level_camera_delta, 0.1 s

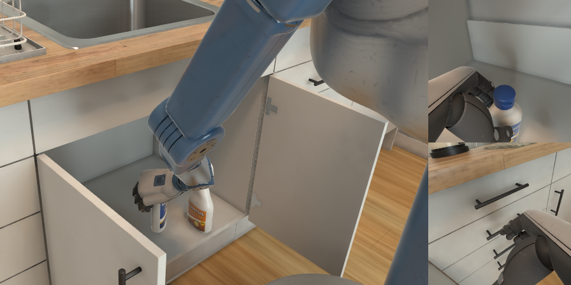R 478 542 1418, -67 74 -3, 5 8 100, 136, tips 21 -16 175, 30 149 177, 6 149 178, -18 150 173, -40 147 146. L -100 931 1259, 2 83 55, 100 0 -4, 39, tips 21 -36 176, 30 -96 178, 5 -97 179, -18 -90 172, -39 -93 155. Camera 1105, 4 50 87, 100 -8 0

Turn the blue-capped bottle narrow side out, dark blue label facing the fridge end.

R500500500t500500500i500500500m500500500r500500500l500500500 L498512468501520499485t502470491i499518495m501511496r500502499l500500500
